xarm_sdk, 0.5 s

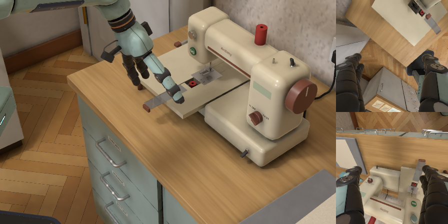R 631 137 216, 40 -3 -92, -64 70 -30, 152, tips 0 -92 177, 15 90 178, -15 90 178. L 525 517 321, 0 0 -100, 0 -100 0, 152, tips 0 92 177, 15 -91 178, -15 -91 178. Camera 838 -891 1081, -13 73 -67, 99 16 -1
right.set_servo_cartesian([631.3, 136.6, 216.4, -161.7, 15.2, -132.7])
right.set_gripper_position(850)
right.move_thumb(0.0, -91.9, 176.6)
right.move_index(15.2, 90.0, 178.3)
right.move_middle(-15.2, 90.2, 178.2)
left.set_servo_cartesian([525.3, 516.6, 321.5, 180.0, 0.0, 0.0])
left.set_gripper_position(850)
left.move_thumb(0.0, 92.0, 176.6)
left.move_index(15.2, -90.6, 178.0)
left.move_middle(-15.2, -90.6, 178.0)

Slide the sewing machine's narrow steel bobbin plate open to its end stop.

right.set_servo_cartesian([628.2, 134.4, 219.0, -161.7, 14.9, -132.8])
right.move_thumb(0.0, -91.7, 176.7)
right.move_index(15.2, 89.6, 179.0)
right.move_middle(-15.2, 90.1, 178.2)
left.set_servo_cartesian([525.5, 516.6, 321.3, 180.0, 0.0, 0.0])
